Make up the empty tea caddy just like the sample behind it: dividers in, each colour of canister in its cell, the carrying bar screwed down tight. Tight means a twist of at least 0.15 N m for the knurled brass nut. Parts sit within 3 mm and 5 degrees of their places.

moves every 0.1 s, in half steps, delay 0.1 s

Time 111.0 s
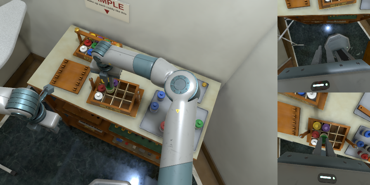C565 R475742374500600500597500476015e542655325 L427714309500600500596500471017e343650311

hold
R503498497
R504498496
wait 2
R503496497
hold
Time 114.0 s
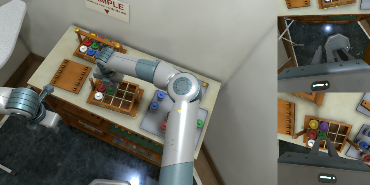C565 R478750370500600500597500476030e545660326 L427714310500600500596500471017e343650311

R592480416
R602490423
R609496435
R616498451
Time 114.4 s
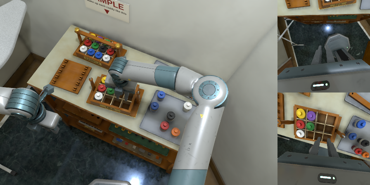C565 R493746357500600500597500476030e562652319 L427714309500600500596500471017e343650311

R622500465e599498448
R624502480
R624506494
R616514506
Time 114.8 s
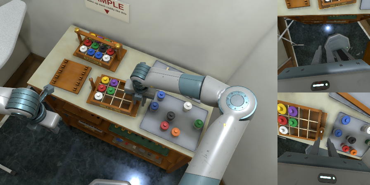C565 R514746352499600500597501476030e581651310 L427714309500600500596500471017e342650311

R601522513
R574528513501500499500
R547530509
R521522504
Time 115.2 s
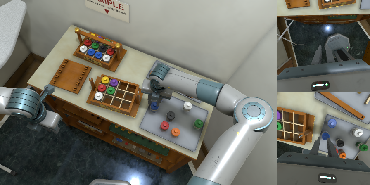C565 R530750354499600500597501476030e592656303 L427714310500600500596500471017e342650311

hold
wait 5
R499498499
hold
hold
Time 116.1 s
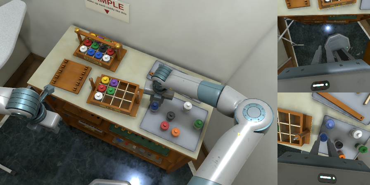C565 R531753354500600500597500476030e594657303 L427714309500600500596500471017e343650311

R499498499
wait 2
R500510497e494504506
R500522497e492508509
R500528497
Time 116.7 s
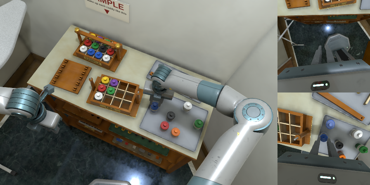C565 R531754355500600500597500476030e593657303 L427714309500600500596500471017e343650311

R500524500
R500516500
R500508497
R500502497
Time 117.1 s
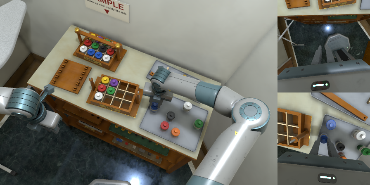C565 R531758355500600500597500476030e593659304 L427714310500600500596500471017e343650311

R500500497
hold
R499498499500500500470
hold
hold
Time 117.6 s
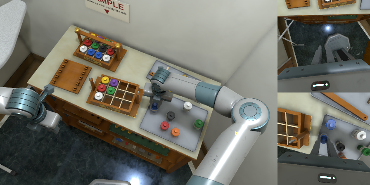C565 R531758355500600500597500476015e593659304 L427714309500600500596500471017e343650311

hold
R501484499
R501462499
R486438495
R457426484
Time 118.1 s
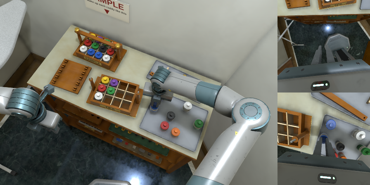C565 R531756355500600500597500476015e593658303 L427714310500600500596500471017e343650311

R425428478e455456521
R399442475e437458534
R384458480e422468544
R375470489e411478550
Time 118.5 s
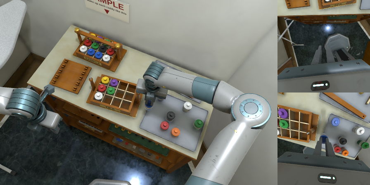C565 R521744352500600501597500476015e587651305 L427714309500600500596500471017e343650311

R373476497e401484552
R373478508e396490550
R375480521e389496549
R376484531e386502546
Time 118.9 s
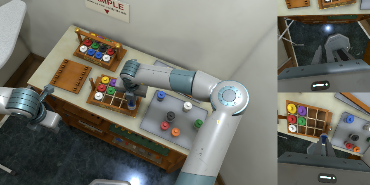C565 R500740352501600500597499476015e571647314 L427714310500600500596500471017e343650311

R383492538e388510542
R395500543e395522538
R416512539e410526530
R444520529
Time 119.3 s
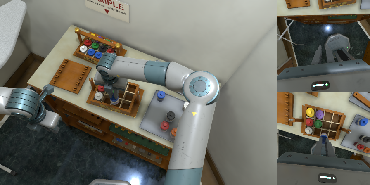C565 R479739358501600499597499476015e552648321 L427714310500600500596500471017e343650311

R469522518
hold
hold
R501500499
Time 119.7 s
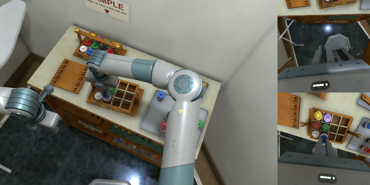C565 R471742362500600500597500476015e544651324 L427714310500600500596500471017e343650311

hold
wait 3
R504498498
hold
hold
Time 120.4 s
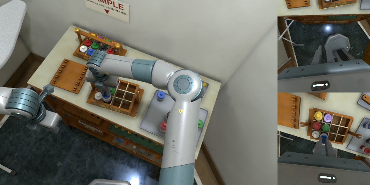C565 R471742363500600500597500476015e544651324 L427714309500600500596500471017e343650311

R503498497
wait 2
R503506497
R501518499
R501534499
R501544499
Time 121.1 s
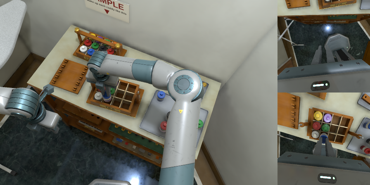C565 R472744362500600500597500476015e544652324 L427714309500600500596500471017e343650311

R503550497
R503550497
R501542496
R501528499
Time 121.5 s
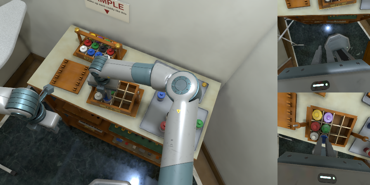C565 R472752363500600500597500476015e544657326 L427714310500600500596500471017e343650311

R501514499
R501506499
hold
R503500497500500500512
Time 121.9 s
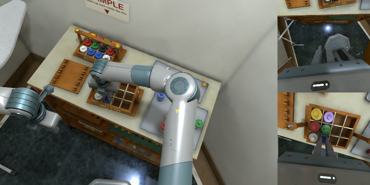C565 R472756363500600500597500476015e543660326 L427714310500600500596500471017e343650311

hold
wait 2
R501498499
hold
hold
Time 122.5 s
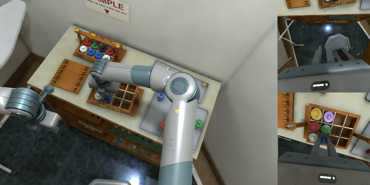C565 R472756363500600500597500476027e543660326 L427714309500600500596500471017e343650311

R507472496500500500503
R520450494e518468490
R555440483e552458480
R590450473e586462471
R618468466e608476465
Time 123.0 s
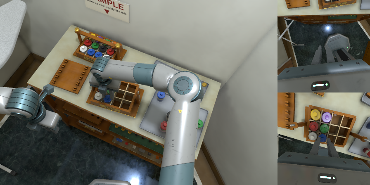C565 R475750362500600500597500476030e547655325 L427714310500600500596500471017e343650311

R628482465e614484459
R632494463e616492454
R631496462e613496448
R631496462e613500442
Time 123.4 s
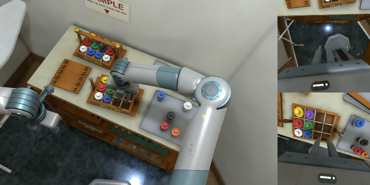C565 R495746356500600500597500476030e566651317 L427714309500600500596500471017e343650311

R631498462e609504438
R632498463e606506433
R632498463e602510429
R631500462e597512424
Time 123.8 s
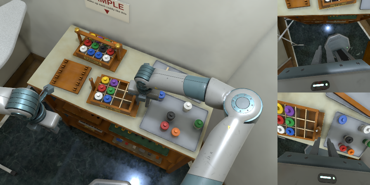C565 R518746350500600501597500476030e586651306 L427714309500600500596500471017e342650311

R629498463e594514419
R629498463e586512416
R631498462
R631498462
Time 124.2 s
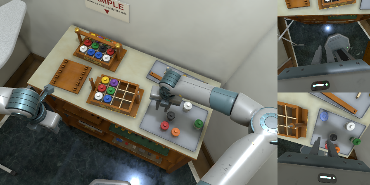C565 R540746344500600500597500476030e603653292 L427714309500600500596500471017e342650311

R631498462
R629502463e566526408
R628504465e557526411
R621512466e549528417
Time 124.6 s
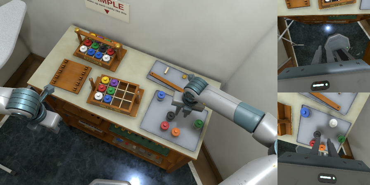C565 R563746338500600500597500476030e617657275 L427714309500600500596500471017e342650311

R608520468e542542427
R579530476e531546447
R551532485
R524524492
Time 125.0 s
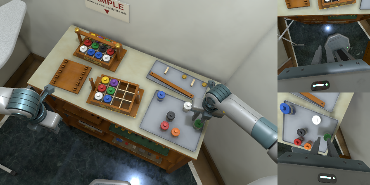C565 R582749333499600500597501476030e625664261 L427714309500600500596500471017e343650311

R508510497
hold
hold
hold
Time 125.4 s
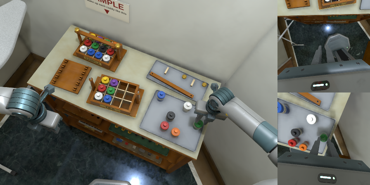C565 R585753332500600500597500476030e626666259 L427714310500600500596500471017e343650311

hold
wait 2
R496496499
hold
hold
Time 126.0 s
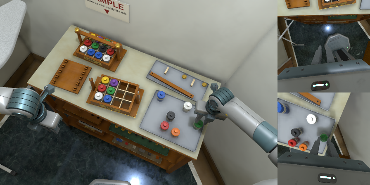C565 R585753332500600500597500476030e626666260 L427714309500600500596500471017e343650311

R497498497
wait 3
R499510499
R499522499
R499528499
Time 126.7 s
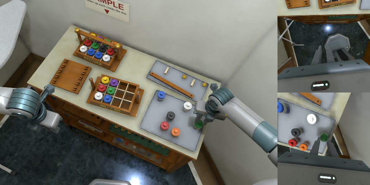C565 R585753332500600500597500476030e626666260 L427714309500600500596500471017e343650311

R499524499
R499516499
hold
R499502499
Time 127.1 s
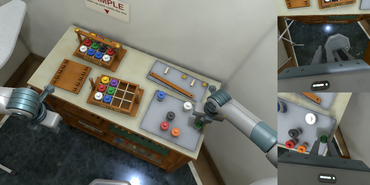C565 R585758332500600500597500476030e626668261 L427714310500600500596500471017e343650311

hold
R497498497501500501470
hold
hold
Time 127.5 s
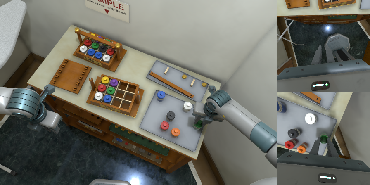C565 R585758332500600500597500476030e626668261 L427714309500600500596500471017e343650311

R499498499500500500500
hold
hold
R499484499
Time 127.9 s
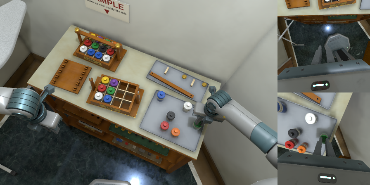C565 R585758332500600500597500476015e626668260 L427714309500600500596500471017e343650311

R499462499
R485438507
R462426522e481466534
R436430541e465458566
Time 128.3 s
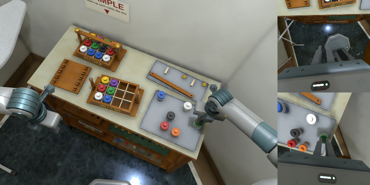C565 R584754332499600500597501476015e626667260 L427714309500600500596500471017e343650311

R414446558e451456589
R398464566e440460600
R391478567
R388484565
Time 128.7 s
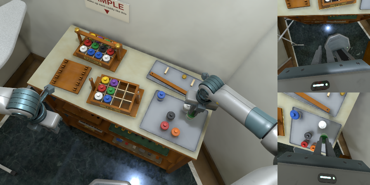C565 R572744341500600500597500476015e619660272 L427714310500600500596500471017e343650311

R387486563
R387486563
R387486560e416484591
R385486559e410486588
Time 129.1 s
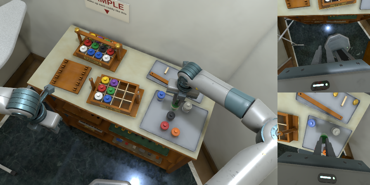C565 R553742353500600500597500476015e607656289 L427714309500600500596500471017e343650311

R385488559e403484584
R384488558
R382486556
R382486553
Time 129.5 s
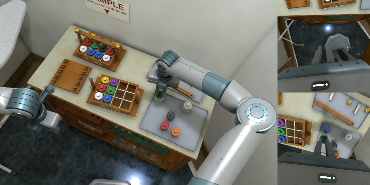C565 R533740363500600499597500476015e591653304 L427714309500600500596500471017e343650311

R382486551
R382488548
R381490546e385504556
R385498545
